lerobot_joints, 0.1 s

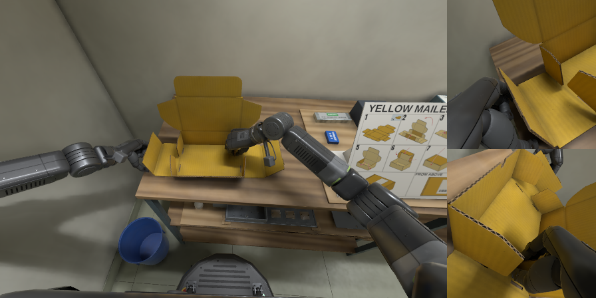R joints 46 24 -52 88 66 -62 -50, 500 -30 839, 26 3 -97, 5 100 4, 0, tips 16 40 124, 19 53 126, 5 51 124, -13 50 120, -27 52 109. L joints 70 73 -101 107 46 -17 59, 455 283 843, 8 -35 -93, -98 13 -13, 38, tips 15 -10 124, 15 -83 125, 6 -43 74, -10 -40 66, -22 -39 60. Torso joints 316. Base. Head 2 50. Camera 76 3 1401, 62 2 -79, 3 -100 0
{"right_j1.pos": 45.8, "right_j2.pos": 24.3, "right_j3.pos": -51.8, "right_j4.pos": 87.5, "right_j5.pos": 66.1, "right_j6.pos": -62.1, "right_j7.pos": -49.7, "right_grip.pos": 0, "right_thumb_x.pos": 15.8, "right_thumb_y.pos": 40.1, "right_thumb_z.pos": 124.1, "right_index_x.pos": 19.4, "right_index_y.pos": 53.2, "right_index_z.pos": 125.5, "right_middle_x.pos": 4.7, "right_middle_y.pos": 51.1, "right_middle_z.pos": 123.9, "right_ring_x.pos": -12.6, "right_ring_y.pos": 49.7, "right_ring_z.pos": 120.4, "right_little_x.pos": -26.9, "right_little_y.pos": 52.0, "right_little_z.pos": 108.9, "left_j1.pos": 70.0, "left_j2.pos": 72.9, "left_j3.pos": -100.6, "left_j4.pos": 107.2, "left_j5.pos": 46.5, "left_j6.pos": -16.9, "left_j7.pos": 59.4, "left_grip.pos": 40, "left_thumb_x.pos": 14.7, "left_thumb_y.pos": -10.3, "left_thumb_z.pos": 124.2, "left_index_x.pos": 15.1, "left_index_y.pos": -83.5, "left_index_z.pos": 125.0, "left_middle_x.pos": 6.2, "left_middle_y.pos": -43.4, "left_middle_z.pos": 74.1, "left_ring_x.pos": -9.9, "left_ring_y.pos": -40.3, "left_ring_z.pos": 66.0, "left_little_x.pos": -21.6, "left_little_y.pos": -38.8, "left_little_z.pos": 60.1, "t1.pos": 315.8, "forward.pos": 0.0, "left.pos": 0.0, "turn_left.pos": 0.0, "pan.pos": 1.7, "tilt.pos": 50.5}

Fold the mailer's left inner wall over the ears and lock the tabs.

{"right_j1.pos": 45.2, "right_j2.pos": 23.7, "right_j3.pos": -52.7, "right_j4.pos": 85.4, "right_j5.pos": 65.6, "right_j6.pos": -61.7, "right_j7.pos": -50.9, "right_grip.pos": 0, "right_thumb_x.pos": 17.7, "right_thumb_y.pos": 61.8, "right_thumb_z.pos": 115.0, "right_index_x.pos": 20.0, "right_index_y.pos": 39.2, "right_index_z.pos": 120.1, "right_middle_x.pos": 4.9, "right_middle_y.pos": 48.6, "right_middle_z.pos": 123.1, "right_ring_x.pos": -11.9, "right_ring_y.pos": 49.8, "right_ring_z.pos": 120.2, "right_little_x.pos": -26.9, "right_little_y.pos": 52.0, "right_little_z.pos": 108.9, "left_j1.pos": 58.3, "left_j2.pos": 74.2, "left_j3.pos": -89.6, "left_j4.pos": 109.1, "left_j5.pos": 27.8, "left_j6.pos": -15.3, "left_j7.pos": 73.3, "left_grip.pos": 40, "left_thumb_x.pos": 14.6, "left_thumb_y.pos": -9.9, "left_thumb_z.pos": 124.2, "left_index_x.pos": 14.8, "left_index_y.pos": -83.2, "left_index_z.pos": 124.8, "left_middle_x.pos": 6.2, "left_middle_y.pos": -43.5, "left_middle_z.pos": 73.9, "left_ring_x.pos": -9.9, "left_ring_y.pos": -40.4, "left_ring_z.pos": 66.0, "left_little_x.pos": -21.4, "left_little_y.pos": -38.8, "left_little_z.pos": 60.1, "t1.pos": 315.1, "forward.pos": 0.1, "left.pos": 0.1, "turn_left.pos": 0.0, "pan.pos": 1.7, "tilt.pos": 50.4}
